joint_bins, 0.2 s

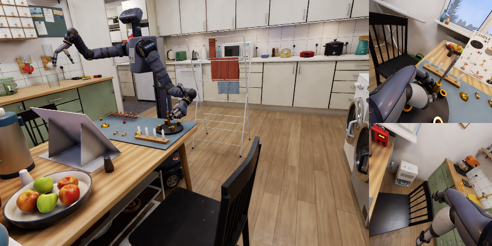R joints 85 19 -57 90 49 -103 55, 607 -58 1187, 0 0 -100, 100 0 0, 96, tips 15 -12 123, 21 106 124, 4 106 125, -13 107 122, -28 104 102. L joints -20 7 90 89 78 -72 -3, 158 634 846, 77 -30 -56, -33 -94 4, 9, tips 14 -34 124, 24 -58 125, 6 -57 125, -10 -43 56, -22 -42 51. Torso joints 739. Base. Camera 719 1753 1270, -48 -80 -35, -84 53 -7

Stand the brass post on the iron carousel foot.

128 128 128 128 128 128 128 255 128 128 128 128 128 128 128 128 128 128 128 128 128 128 128 129 127 128 125 128 129 125 0 128 128 128 128 128 128 128 128 128 128 128 128 128 128 128 128 128 128 128
